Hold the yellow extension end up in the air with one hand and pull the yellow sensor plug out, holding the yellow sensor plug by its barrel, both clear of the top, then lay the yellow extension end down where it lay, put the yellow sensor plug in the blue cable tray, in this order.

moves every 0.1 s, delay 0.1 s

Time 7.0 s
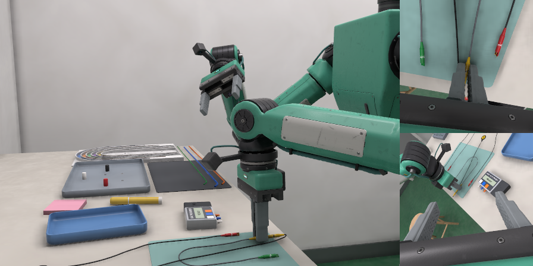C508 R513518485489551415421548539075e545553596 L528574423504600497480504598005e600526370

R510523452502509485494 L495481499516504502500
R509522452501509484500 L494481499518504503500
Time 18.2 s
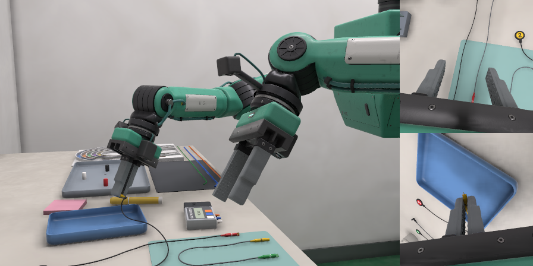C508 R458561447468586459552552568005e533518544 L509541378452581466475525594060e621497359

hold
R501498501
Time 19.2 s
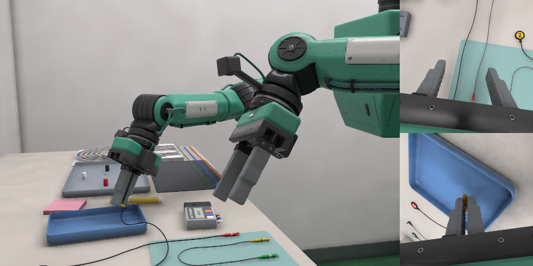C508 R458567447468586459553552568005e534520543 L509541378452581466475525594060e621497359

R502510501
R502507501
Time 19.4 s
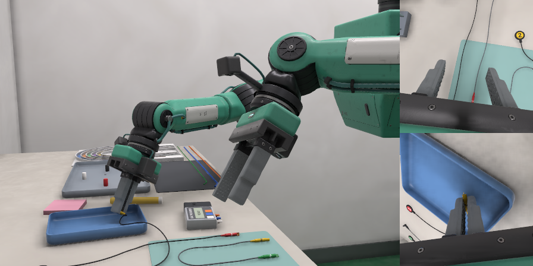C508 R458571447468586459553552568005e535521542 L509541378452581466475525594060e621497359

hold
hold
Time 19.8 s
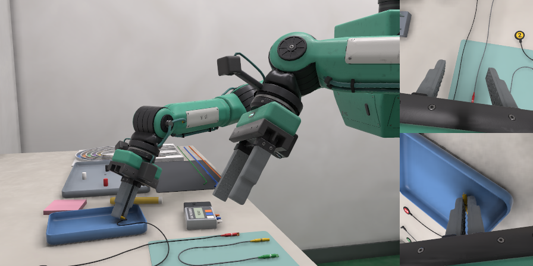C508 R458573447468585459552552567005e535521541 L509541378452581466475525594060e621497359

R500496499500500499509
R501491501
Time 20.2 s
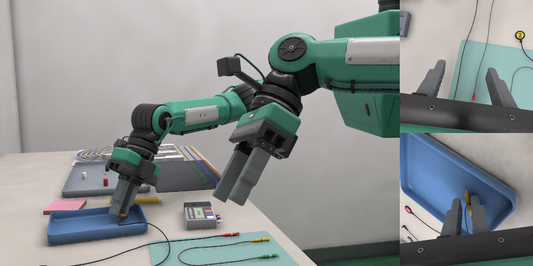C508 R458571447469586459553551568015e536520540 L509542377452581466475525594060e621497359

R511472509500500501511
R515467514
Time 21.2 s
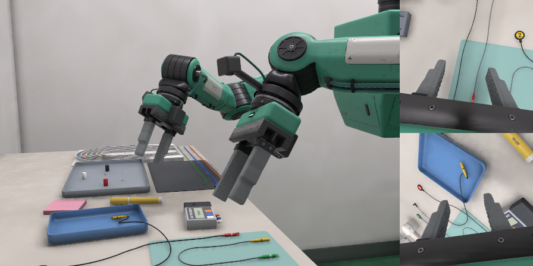C508 R473545459468586459553552567050e527521564 L509541378452581466475525594060e621497359

hold
hold
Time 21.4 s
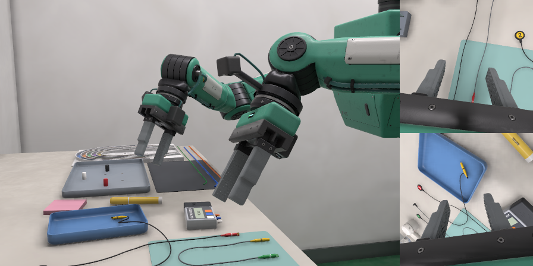C508 R473545459468586459553552567050e527521564 L509541378452581466475525594060e621497359

hold
hold
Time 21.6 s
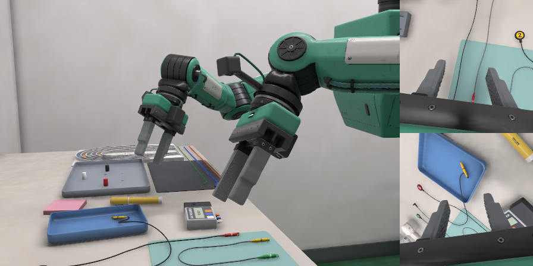C508 R473545459468586459553552568050e527521564 L509541378452581466475525594060e621497359

hold
hold
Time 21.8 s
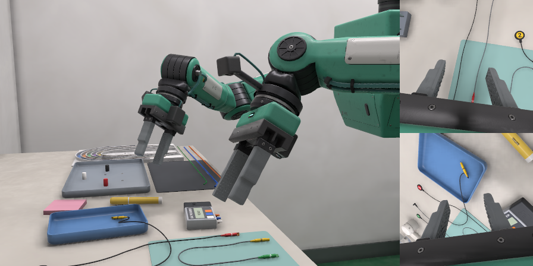C508 R473545459468586459553552568050e527521564 L509541378452581466475525594060e621497359

hold
hold
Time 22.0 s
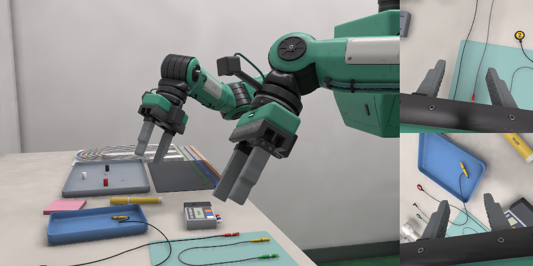C508 R473545459468586459553552568050e527521564 L509541378452581466475525594060e621497359

hold
hold
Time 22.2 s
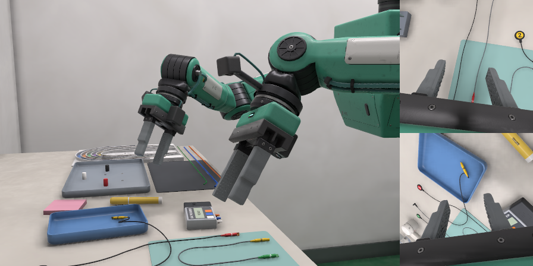C508 R473545459468586459553552568050e527521564 L509541378452581466475525594060e621497359

hold
hold
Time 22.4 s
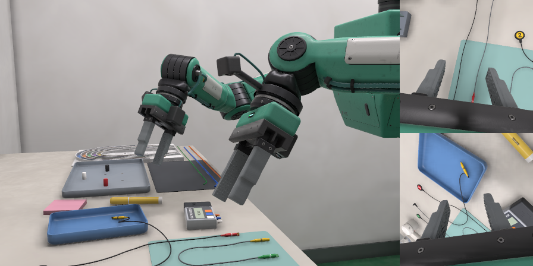C508 R473545459468586459553552568050e527521564 L509541378452581466475525594060e621497359

hold
hold
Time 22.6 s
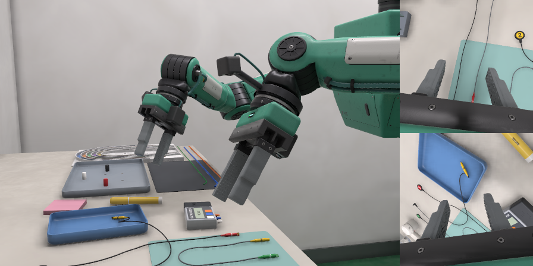C508 R473545459468586459553552568050e527521564 L509541378452581466475525594060e621497359

hold
hold
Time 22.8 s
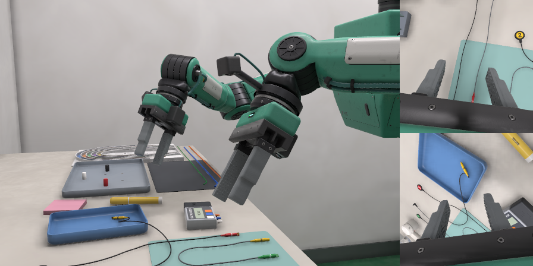C508 R473545459468586459553552568050e527521564 L509541378452581466475525594060e621497359

hold
hold
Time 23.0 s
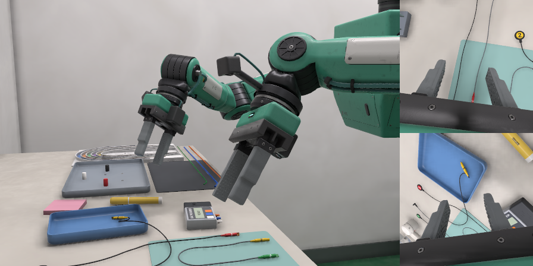C508 R473545459468586459553552568050e527521564 L509541378452581466475525594060e621497359

hold
hold
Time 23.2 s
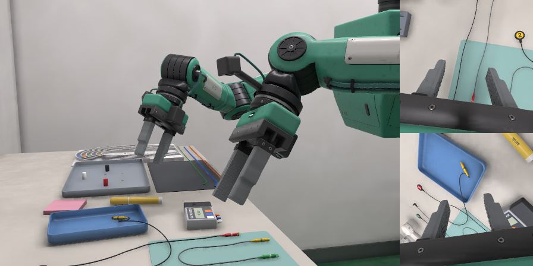C508 R473545459468586459553552568050e527521564 L509541378452581466475525594060e621497359

hold
hold
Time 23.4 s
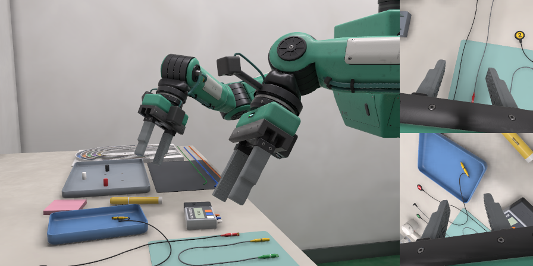C508 R473545459468586459553552568050e527521564 L509541378452581466475525594060e621497359

hold
hold
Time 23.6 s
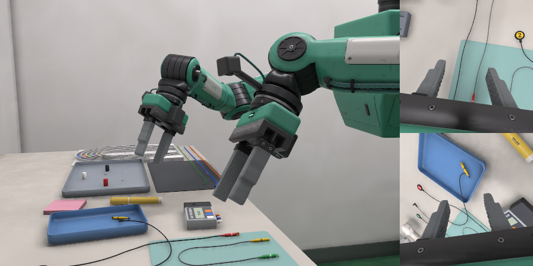C508 R473545459468586459553552568050e527521564 L509541378452581466475525594060e621497359

hold
hold
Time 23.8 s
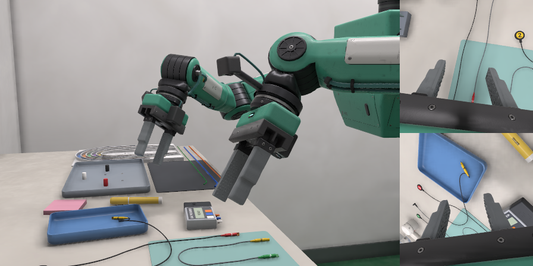C508 R473545459468586459553552568050e527521564 L509541378452581466475525594060e621497359

hold
hold
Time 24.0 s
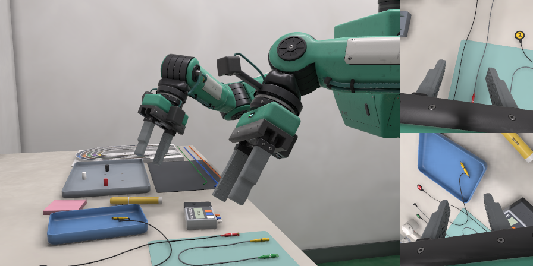C508 R473545459468586459553552568050e527521564 L509541378452581466475525594060e621497359

hold
hold
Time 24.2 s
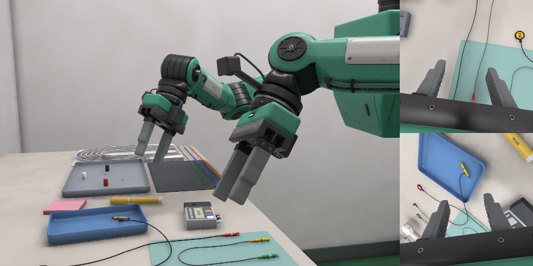C508 R473545459468586459553552568050e527521564 L509541378452581466475525594060e621497359

hold
hold
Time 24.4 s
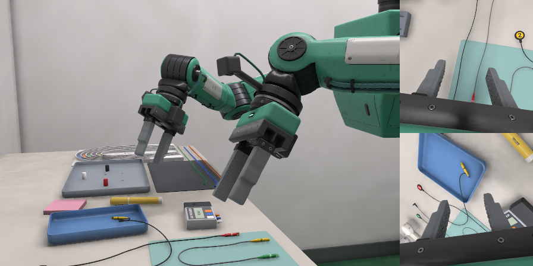C508 R473545459468586459553552568050e527521564 L509541378452581466475525594060e621497359

hold
hold
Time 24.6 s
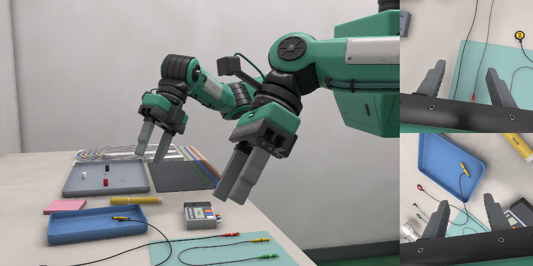C508 R473545459468586459553552568050e527521564 L509541378452581466475525594060e621497359

hold
hold
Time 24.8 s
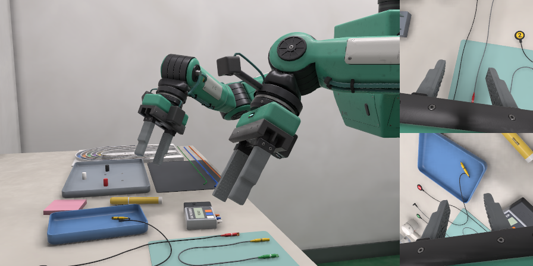C508 R473545459468586459553552568050e527521564 L509541378452581466475525594060e621497359

hold
hold
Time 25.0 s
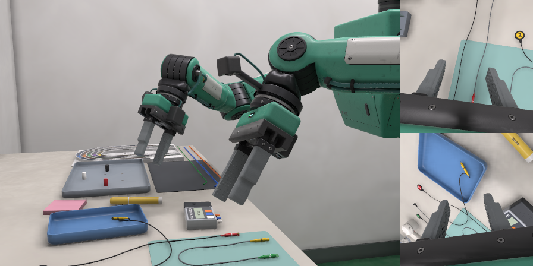C508 R473545459468586459553552568050e527521564 L509541378452581466475525594060e621497359

hold
hold
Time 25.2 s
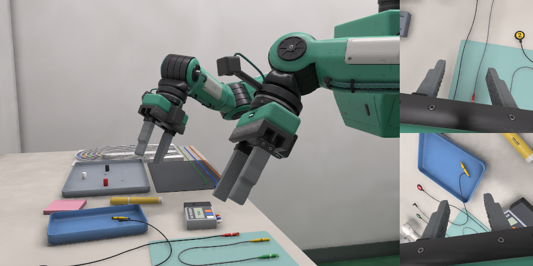C508 R473545459468586459553552568050e527521564 L509541378452581466475525594060e621497359

done
